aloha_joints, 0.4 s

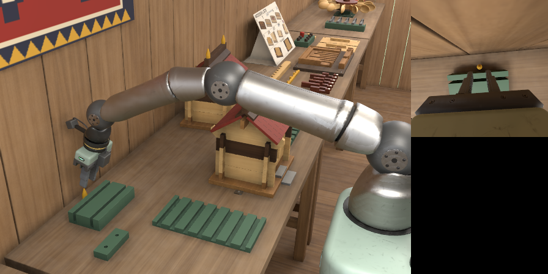R joints -2 70 0 47 -1 45 3, 815 25 83, 30 0 -95, -1 -100 0, 30. Torso joints 584. Base. Camera 73 950 787, 34 -83 -45, -92 -39 1
[-0.036, 1.227, -0.003, 0.820, -0.012, 0.787, 0.053, 0.27, 0.584, 0.000, 0.000, 0.000]

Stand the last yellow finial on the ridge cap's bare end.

[-0.036, 1.243, -0.003, 0.803, -0.012, 0.786, 0.053, 0.27, 0.584, 0.000, 0.000, 0.000]
